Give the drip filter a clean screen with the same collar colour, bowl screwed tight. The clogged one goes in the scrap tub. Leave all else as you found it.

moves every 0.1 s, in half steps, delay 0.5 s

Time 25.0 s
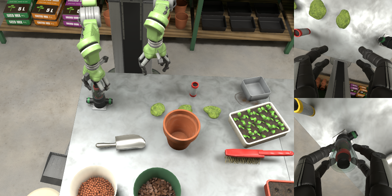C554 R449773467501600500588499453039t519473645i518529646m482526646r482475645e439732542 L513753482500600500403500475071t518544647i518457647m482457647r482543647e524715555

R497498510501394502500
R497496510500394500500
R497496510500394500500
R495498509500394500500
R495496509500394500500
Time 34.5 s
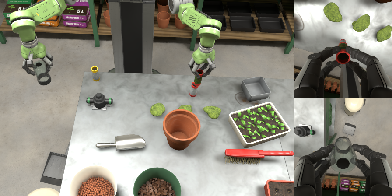C554 R392745470500600500401500488039t519473645i518528646m482526646r482475645e414700542 L569760482500600500405500470010t519513646i518487646m482487646r482513646e543717553

Ri503451471m503455475r503543477 L605498514t499496499i501506498r501494498
Ri503451471m503455475r503543477 L605498516t499495498i501508497m501506498r501492497
Ri503451471m503455475r503543477 L605498516499498498500t499496499i501507498m501505498r501494498
Ri503451471m503455475r503543477 L603498515t499497499i501505498m501504498r501496498
Ri503451471m503455475r503543477 L600498514t499498499i501504499m501502499r501497499
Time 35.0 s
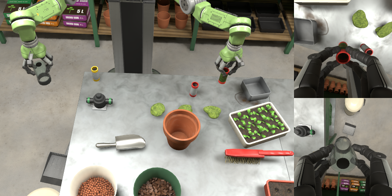C554 R392745470500600500401500488039t519473645i518528646m482526646r482475645e414700542 L598760486500600500405500469010t519513646i518487646m482487646r482513646e557714550

Ri503451471m503455475r503543477e500502496 L587498513497498499500t500499499i501503499m501501499r501498499e557452486
Ri503451471m503455475r503543477 L564496509i501502499r501498499e541464490
Rt498535483i503451471m503455475r503543477 L537496507i501503499m501502499r501497499
Ri503451471m503455475r503543477 Lt499495498i501507497m501506498r501493497
Ri503451471m503455475r503543477 L500494500t499493498i501511496m501510497r501489496
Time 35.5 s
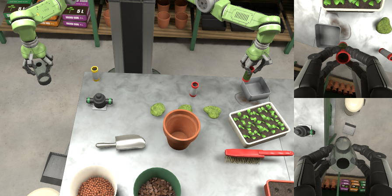C554 R393745470500600500401500488039t519473645i518528646m482526646r482475645e414700542 L628760490499600501405500468010t519513646i518487646m482487646r482513646e574707546

Ri503451471m503455475r503543477 Lt499492497i501512495m501511496r501488495
Ri503451471m503455475r504543477 Li501512495m501510496r501489496
Ri503451471m503455475r504543477 L497510503t499495498i501509496m501508497r501492497
Ri503451471m503455475r504543477 L497532503t499496499i501508498m501506498r501493498
Ri503451471m503455475r504543477 L497556503i501507498m501505499r501494498
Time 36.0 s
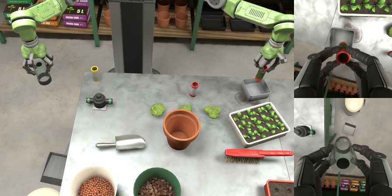C554 R393745470500600500401500488039t519473645i518528646m482526646r482475645e414701542 L640760491499600500406499467010t519513646i518487646m482487646r482513646e584700544

Ri503451471m503455475r504543477 L498574501t499497499i501506498m501504499r501494498
Ri503451471m503455475r504543477 L499578503i501505498m501503499r501496498
Ri503451471m503455475r504543477 L497564503t499498499i501503499m501502499r501497499
Ri503451471m503455475r504543477 L497548503t500499499i501503499m501501499r501498499
Ri503451471m503455475r504543477 L496532501499500498500i501502499m501501500r501498500
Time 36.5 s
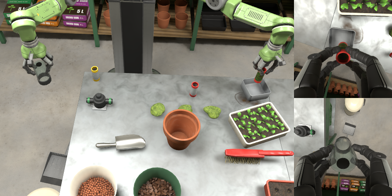C554 R393745470500600500401500488039t519473645i518528646m482526646r482475645e414701542 L640765491500600500406500467009t519512646i518487646m482488646r482513646e584702544

Ri503451471m503455475r504543478 L497518503t500499500i500501500m500501500r500499500
Ri503451471m503455475r504543478 L497508503t500499500i500501500m500501500r500499500
Ri503451471m503455475r504543478 Lt500501500i500499500m500499500r500501500
Ri503451471m504455475r504543477 L497498503t499502500i500498500m500498500r500502500
Ri503451471m504455475r504543477 Lt499503500i500497500m500497500r500503500
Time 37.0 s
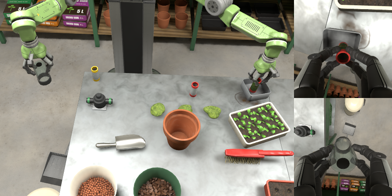C554 R393745470500600500401500488039t519473645i518528646m482526646r482475645e414701542 L640783491500600500406500467011t519513646i518487646m482487646r482513646e584709544

Ri503451471m504455475r504543478 L499496503t499503500i500497500m500496500r500503500
Ri503451471m504455475r504543478 L499482503t500509500i500491500m500490500r500509500
Ri503451471m504455475r504543478 L497458503t500514500i500488500m500488500r500514500
Ri503451471m504455475r504543478 L488440503t500509500i500491500m500491500r500510500
Ri503451471m504455475r504543478 L473432502m500496500r500504500
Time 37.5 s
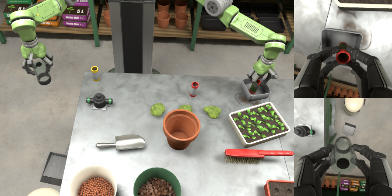C554 R392745470500600500401500488039t519473645i518528646m482526646r482475645e414701542 L640785491500600500406500467014t519515646i518485647m482485646r482515647e584710543

Ri503451471m504455475r504543478 L446448500i500499500
Ri503451471m504455475r504543478 L417478496
Ri503451471m504455475r504543478 L401498494
Ri503451471m504455475r504543478 L394504493
Ri503451471m504455475r504543478 L394506493
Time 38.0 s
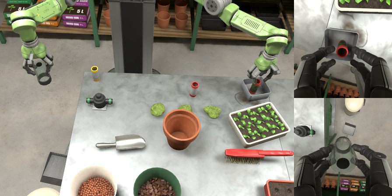C554 R393745470500600500401500488039t519473645i518528646m482526646r482475645e414701542 L639776491500600500406500467038t518528647i518473647m482473647r482527647e583709544

Ri503451471m504455475r504543478 L396506494
Ri503451471m504455475r504543478 L396504494
Ri503451471m504455475r504543478 L396504494
Ri503451471m504455475r504543478 L396506494
Ri503451471m504455475r504543478 L396506494
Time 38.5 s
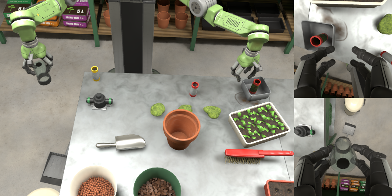C554 R392745470500600500401500488039t519473645i518528646m482526646r482475645e414701542 L616772489501600499406501467039t518528647i518473647m482473647r482527647e568716549

R499498503i503451471m504455475r504543478 L396504494
Ri503451471m504455476r504543478 L401504494
Ri503451471m504455476r504543478 L416504495
Ri503451471m504455475r504543478 L438502497
Ri503451471m504455475r504543478 L463500500
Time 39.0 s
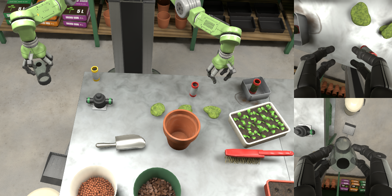C554 R392745470500600500401500488039t519473645i518528646m482526646r482475645e414701542 L588773487501600500406501467039t518528647i518473647m482473647r482527647e553723554

Ri503451471m504455476r504543478 L486500501
Ri503451471m504455476r504543478
Ri503451470m504455475r504543478
Ri503451470m504455475r504543478
Ri503451471m504455476r504543478 L501512504t500495500i500505500m500505500r500495500
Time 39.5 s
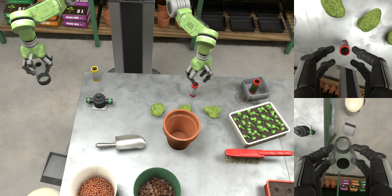C554 R392745470500600500401500488039t519473645i518528646m482526646r482475645e414700542 L565774485501600500406501467039t518528647i518473647m482473647r482527647e542726557

Ri503451471m504455476r504543478 L500534506
Ri503451471m504455476r504543478 L501546508t500498500i500501500m500501500r500499500
Ri503451471m504455476r504543478 L500546506t500496499i500506498m500506498r500494498
Ri503451471m504455476r504543478 L501534502t500498500i500503500m500502500r500498500
Ri503451471m504455476r504543478 L501516502t500493500i500505500m500507500r500496500
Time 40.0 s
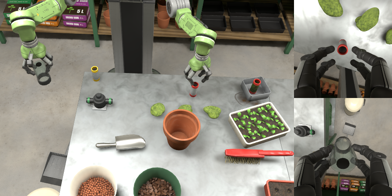C554 R392745470500600500401500488039t519473645i518528646m482526646r482475645e414700542 L564775485500600500406500467038t518527647i518473647m482473647r482527647e541726558

Ri503451471m504455476r504543478 Lt500496501i500503501m500503501r500497501
Ri503451471m504455476r504543478 L500500504t500496500i500504500m500504500r500496500
Ri503451471m504455476r504543478 L499500503t500496500i500505500m500504500r500495500
Ri503451471m504455476r504543478 L501500502t500498500i500502500m500501500r500498500
Ri503451471m504455476r504543478 Lt500495498i500506498m500506498r500494498
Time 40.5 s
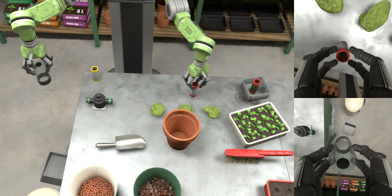C554 R392745470500600500401500488039t519473645i518528646m482526646r482475645e414700542 L564785486500600500406500467026t518521646i518480646m482480646r482521646e541731559

Ri503451471m504455476r504543478 Lt500492496i500512495m500512495r500488495
Ri504451471m504455476r504543478 L499484503t500489495i500516493m500516493r500485493
Ri504451471m504455476r504543478 L499458503m500513494r500486494
Ri504451471m504455476r504543478 L501436502t500492497i500513495r500487495
Ri504451471m504455476r504543478 L501422502m500511496
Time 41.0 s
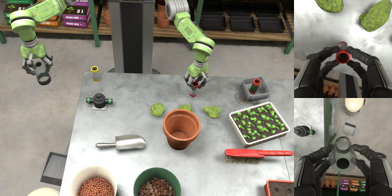C554 R392745470500600500401500488039t519473645i518528646m482526646r482475645e414700542 L564786486500600500406500467015t518515647i518484647m482484646r482516647e541732559

Ri504451471m504455476r504543478 L494418502
Ri504451471m504455476r504543478 L487418501
Ri504451471m504455476r504543478 L464436495
Ri504451471m504455476r504543478 L429464489
Ri504451471m504455476r504543478e499502496 L405486488e468480495
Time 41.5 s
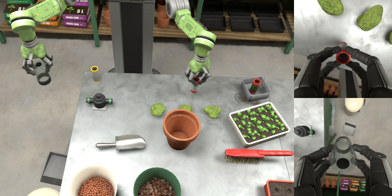C554 R392745470500600500401500488039t519473645i518528646m482526646r482475645e414700542 L565776486500600500406500467009t519512645i518487645m482489644r482513645e541729559

Ri504451471m504455476r504543478 L396496488
Ri504451471m504455476r504543478e500490496 L398500487
Ri504451471m504455476r504543478 L398500487
Ri504451471m504455476r504543478 L400496486
Ri504451471m504455476r504543478 L400500486
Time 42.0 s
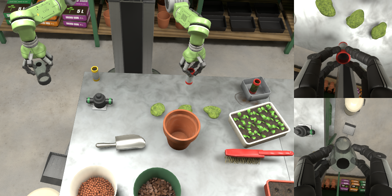C554 R392745470500600500401500488039t519473645i518528646m482526646r482475645e414700542 L553760484500600500406500467009t519512645i518487645m482489645r482513645e539719557

Ri504451471m504455476r504543478 L400500486
Ri504451471m504455476r504543478 L398498487
Ri504451471m504455476r504543478 L400498486
Ri504451471m504455476r504543478 L400498486
Ri504451471m504455476r504543478 L400498486
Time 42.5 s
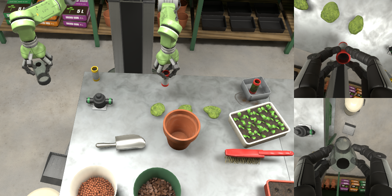C554 R392745470500600500401500488039t519473645i518528646m482526646r482475645e414700542 L525760479501600500406501467009t519512645i518487645m482489645r482513645e529718555

Ri504451471m504455476r504543478 L400498488
Ri504451471m504455476r504543478 L400498488
Ri504451471m504455476r504543478 L400498486
Ri504451470m504455475r504543478 L400496486t499492497i501513495m501510496r501488495
Ri504451470m504455475r504543478 L402498485
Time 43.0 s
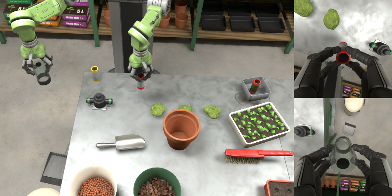C554 R392745470500600500401500488039t519473645i518528646m482526646r482475645e414700542 L496760475501600500406501467009t519512645i518487645m482489645r482513645e518717548

Ri504451470m504455475r504543478 L406498486
Ri504451470m504455475r504543478 L411500488
Ri504451470m504455475r504543478 L432508492
Ri504451470m504455475r504543478 L466520496i501513494m501510496r501488495
Ri504451470m504455475r504543478 L491522499i501513494m501510496r501488495e496512495
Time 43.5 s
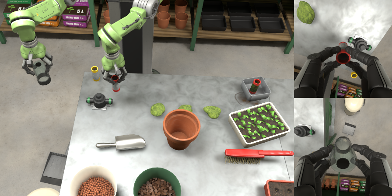C554 R392745470500600500401500488039t519473645i518528646m482526646r482475645e414700542 L468760471501600501406501467008t519512645i518488645m482489645r482513645e503713539

Ri504451470m504455475r504543478 Li501513494m501510496r501488495e501512497
Ri504451470m504455475r504543478 L505500502i501513495m501509497r501488496
R503496501500500500500i504451470m504455475r504543478 Li501512495m501509497r501488496
R501498504i504451470m504455475r504543478 Li501512494m501510496r501488495
Ri504451470m504455475r504543478 L503506503i501513495m501510496r501488495
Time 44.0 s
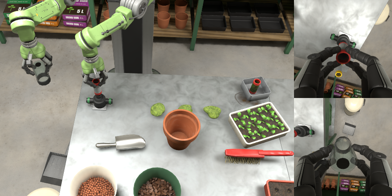C554 R392746470500600500401500488039t519473645i518528646m482526646r482475645e414700542 L449763468501600501406501467008t519512645i518488645m482489645r482513645e491707533

Ri504451470m504455475r504543478 L503518503i501513495m501510496r501488495
Ri504451470m504455475r504543478 L503524503i502513495m502510496r502488495
Ri504451470m504455475r504543478 L505524502i502513494m502510496r502488495
Ri504451470m504455475r504543478 L505518502t499496498i501507497m501505498r501494497
Ri504451470m504455475r504543478 L503508503t500501500i500501500m500501500r500499500
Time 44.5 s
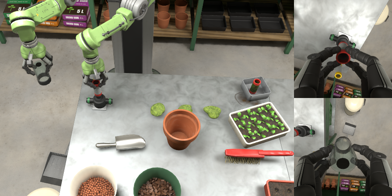C554 R392745470500600500401500488039t519473645i518528646m482526646r482475645e414700542 L450764468500600500406500467008t519512645i518488645m482488645r482513645e491709533

Ri504451470m504455475r504543478 Li500499500m500499500r500501500
Ri504451470m504455475r504543478 Lt500501500i500499500m500498500r500501500
Ri504451470m504455475r504543478 L501498504t500502500i500498500m500498500r500502500
Ri504451470m504455475r504543478 Lt500503500i500498500m500497500r500503500
Ri504451470m504455475r504543478 L503482503t499510500i500490500m500489500r500510500
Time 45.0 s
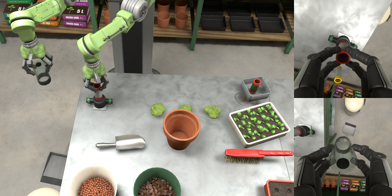C554 R392745470500600500401500488039t519473645i518528646m482526646r482475645e414701542 L450770468500600500406500467009t519512645i518487645m482488645r482513645e491712533

Ri504451470m504455475r504543478 L503456503t499517501i500483500m500482501r500517501
Ri504451470m504455475r504543478 L512434504t499514501i500487501m500486501r500514501
Rt499535482i504451470m504455475r504543478 L529424503t500506501i500493501m500493501r500507501
Ri504451470m504455475r504543478 L556438501
Ri504451470m504455475r504543478 L584468501
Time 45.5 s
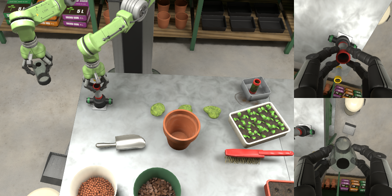C554 R392746470500600500401500488039t519473645i518528646m482526646r482475645e414701542 L450770468500600500406500467016t519516645i518484646m482485645r482516645e491712533

R518498502500496500500i504451470m504455475r504543478 L603492500
R545496499500490500500t499535483i504451470m504455476r504543478 L607500498
R573496499500484500500i504451470m504455476r504543478 L607500498
R593498502500480500500i504451470m504455476r504543478 L607500498
R602498502500478500500i504451470m504455475r504543478 L605500499
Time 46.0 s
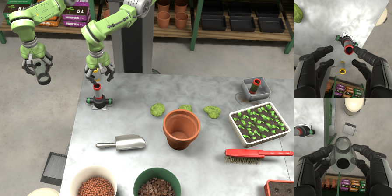C554 R392745470500600500401500488039t519473645i518528646m482526646r482475645e414700542 L458754467500600499406500467045t519530647i518469647m482470647r482531647e494707534

R605498499500478500500i504451470m504455475r504543478 L604500502
R605500499500478500500i504451470m504455476r504543478 L601498501
R605498499500476500500i504451470m504455476r504543478 L599498499
R603498500499476498500i504451470m504455476r504543478 L585500498
R601498499499478498500i504451470m504455476r504543478 L563500501
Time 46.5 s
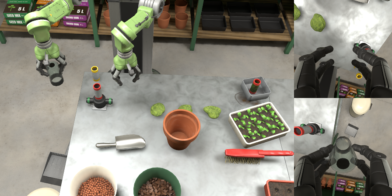C554 R409745469500600500403500475039t519473645i518528646m482526646r482475645e421701543 L486754466500600500406500467045t519530647i518469647m482470647r482530647e509711537

R586498500500480500500i504451470m504455476r504543478 L537498500
R563498501500486500500i504451470m504455476r504543478 L516498502
R536500503499492498500i504451470m504455476r504543478
R514498503i504451470m504455476r504543478
Ri504451470m504455476r504543478
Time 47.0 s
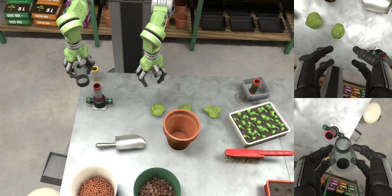C554 R438745468500600500411500454039t519473645i518528646m482526646r482475645e433701544 L512754465500600500406500467045t519530647i518469647m482470647r482530647e522712540

Ri504451470m504455476r504543478
Ri504451470m504455476r504543478 L499498503
R499498503i504451470m504455476r504543478
Ri504451470m504455476r504543478
R497498503i504451470m504455476r504543478 L499498503
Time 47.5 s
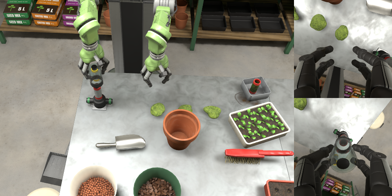C554 R450746468500600500416500446039t519473645i518528646m482526646r482475645e439701543 L515754465500600500406500467045t519530647i518469647m482470647r482530647e524711540

Ri504451470m504455476r504543478
Ri504451470m504455476r504543478
Ri504451470m504455476r504543478
Ri504451470m504455476r504543478
R501502502500498500500i504451470m504455476r504543478
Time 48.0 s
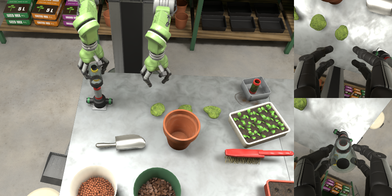C554 R450745468500600500416500446039t519473645i518528646m482526646r482475645e439701543 L515754465500600500406500467045t519530647i518469647m482470647r482530647e524711540

R501518502500494500500i504451470m504455476r504543478
R501540502500488500500i504451470m504455476r504543478
R500560504500482500500i504451470m504455476r504543478
R500572504500478500500i504451470m504455476r504543478
R499574503500476500500i504451470m504455476r504543478e499528503
R499570503500478500500i504451470m504455476r504543478e499518503
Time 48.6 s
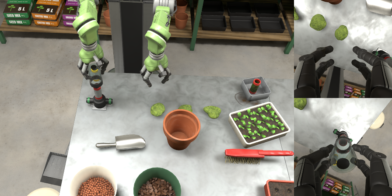C554 R450746468500600500417500445039t519473645i518528646m482526646r482475645e439701543 L515754465500600500406500467045t519530647i518469647m482470647r482530647e524711540

R499552503499486498500i504451470m504455476r504543478e499514503
R500536504498492501500i504451470m504455476r505543478e500514500 L500500504
R501524502498496501500i504451470m504455476r505543478
R501520504500506500500i504451470m504455476r505543478
R500510504499544498500i504451470m504455476r505543478
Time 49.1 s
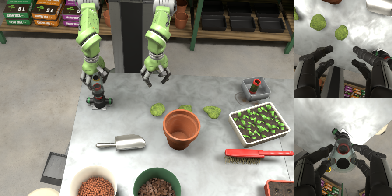C554 R450764468500600501428500430039t519473645i518528646m482526646r482475645e439709544 L515754465500600500406500467045t519530647i518469647m482470647r482530647e524711540

R501508504500584500500i504451471m504455476r505543479
R501508504500602500500i504451471m504455476r505543479
R501508502500606500500i504451470m504455476r505543478
R499508503502606499500i504451470m504455476r505543478
R499508503500606500500i504451470m504455476r505543478
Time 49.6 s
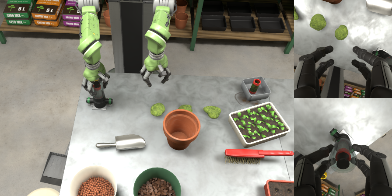C554 R450772468500600500428500431039t519473645i518528645m482526646r482475645e439712544 L515754466500600500406500467045t519530647i518469647m482470647r482530647e524711540

R499508503500606500500i504451471m504455476r505543479
R499508503500606500500i504451471m504455476r505543479
R497508503500606500500i504451471m504455476r505543479
R497508503500606500500i504451470m505455476r505543478
R497508503503606501500i504452470m505455476r505543478
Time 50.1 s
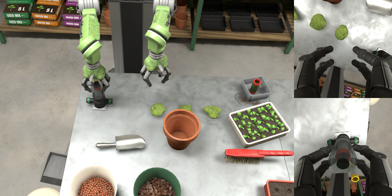C554 R450772468500600500402500518039t519473645i518528645m482526645r482475645e439717544 L515754466500600500406500467045t519530647i518469647m482470647r482530647e524711540

R497508503503606501500i504451470m505455476r505543478
R497508503500606500500i504452471m505455476r505543478
R496508506500606500500i504451471m505455476r505543479
R496508506503606501500i504452471m505455476r505543478
R496508506503606501500i504452471m505455476r505543478
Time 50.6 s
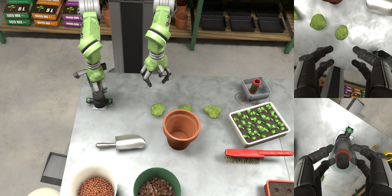C554 R450773468500600500462500592039t519473645i518528645m482526645r482474645e439722544 L515754465500600500406500467045t519530647i518469647m482470647r482530647e524711540

R496508506500606500500i504452471m505455476r505543478
R497508508500606500500i504452471m505455476r505543478
R497508508502606499500i504452471m505455476r505543478
R497508508502606499500i504452471m505455476r505543478
R499508507503608501500i504452471m505455476r505543478
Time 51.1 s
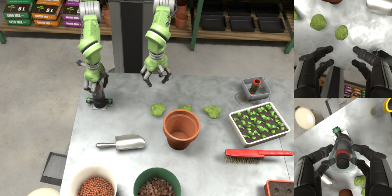C554 R450773467500600500556500583039t519473645i518528645m482526645r482475645e439726543 L515754465500600500406500467045t519530647i518469647m482470647r482530647e524711540

R499508509502608499500i504452471m505455476r505543478
R499508509502606499500i504452471m505455476r505543478
R499508509502606499500i504452471m505455476r505543478
R501508508502606499500i504451471m505455476r505543478
R501508508502606499500i504451471m505455476r505543478
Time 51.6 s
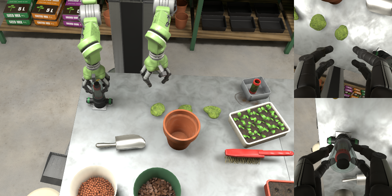C554 R450773467500600499600500498039t519473645i518528645m482526646r482475645e439730542 L515754465500600500406500467045t519530647i518469647m482470647r482530647e524711540

R501508508502606499500i504452471m505455476r505543478
R500508506502606499500i504451470m505455476r505543478
R500508506499606498500i504451471m505455476r505543478
R502508506500606500500i504452471m505455476r505543478
R502508506502606499500i504451470m505455476r505543478
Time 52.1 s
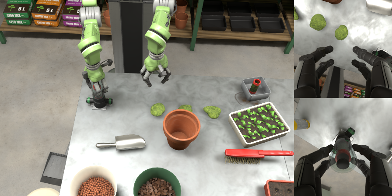C554 R449773467500600500553500415039t519473645i518528645m482526646r482475645e439732541 L515754465500600500406500467045t519530647i518469647m482470647r482530647e524711540

R502508506500598500500i504451471m505455476r505543478
R501508504500562500500i504451471m505455476r505543478
R501508504500524500500i504452471m505455476r505543478
Ri504452471m505455476r505543478
Ri504451471m505455476r505543478
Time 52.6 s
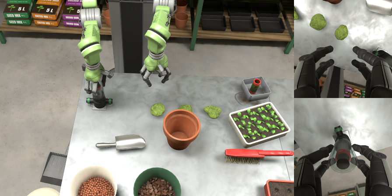C554 R449773468500600500458500409039t519473645i518528645m482526645r482475645e440734540 L515754466500600500406500467045t519530647i518469647m482470647r482530647e524711540

Rt499527489i503461481m503464484r503534486
R501506504t500510497i502485496m502487497r502513497
Rt500499500i500500501m500500501r500500501
R501504504t500499500i500501500m500501500r500499500
Rt500499500i500501500m500501500r500499500
Rt500498500i500501500m500501500r500499500
R501500504500492500500t500494500i500504500m500506500r500494500
R500498504499456498500t499493501i500506500m500508500r500492500
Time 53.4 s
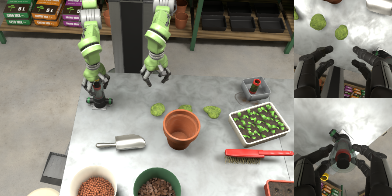C554 R450773468500600500427500431041t519472645i518529646m482527646r482474645e440735540 L515754466500600500406500467045t519530647i518469647m482470647r482530647e524711540

R500496504499418498500t499496501m500508500r500492500
R500496504500400500500m500504501r500496501
R499496503500396500500i500501501
R499498503500394500500
R499498503500394500500
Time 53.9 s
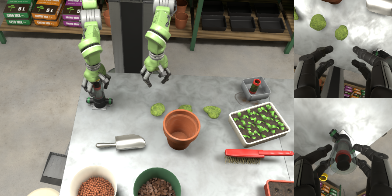C554 R450774468500600500432500426050t519466645i518533646m482532646r482469646e440735540 L515754465500600500406500467045t519530647i518469647m482470647r482530647e524711540

R501498504500396500500
R501498502500396500500
R499498503500396500500
R500498504500396500500
R499498503500396500500
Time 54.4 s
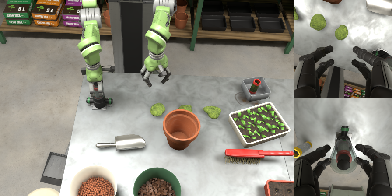C554 R450773468500600500521500402057t518464646i518537647m482537647r482463647e439734541 L515754465500600500406500467045t519530647i518469647m482470647r482530647e524711540

R499498503500396500500
R499498503500396500500
R501498504500396500500
R500498504500396500500
R499496503500396500500
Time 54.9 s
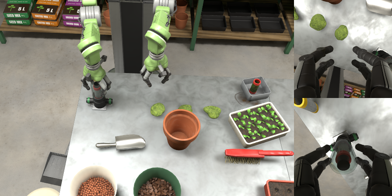C554 R450773468500600500593500464057t518464646i518537647m482537647r482463647e439732542 L515754465500600500406500467045t519530647i518469647m482470647r482530647e524711540

R499498503500396500500
R501498502500396500500
R501498502499396498500
R499498503499396498500
R500498504500396500500
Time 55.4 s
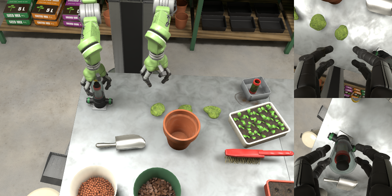C554 R450773468500600501581500559057t518464646i518537647m482537647r482463647e439729542 L515754465500600500406500467045t519530647i518469647m482470647r482530647e524711540

R499498503498396501500
R499498503500394500500
R500498504500394500500
R501498502499396498500
R501498502499396498500
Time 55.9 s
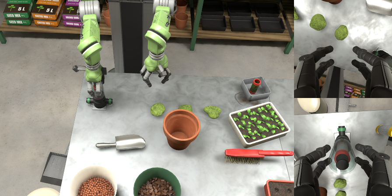C554 R450773468500600501495499600057t518464646i518537647m482537647r482463647e439725543 L515754465500600500406500467045t519530647i518469647m482470647r482530647e524711540

R499498503500396500500
R500498504500396500500
R500498504500396500500
R499498503500396500500
R501498502499396498500
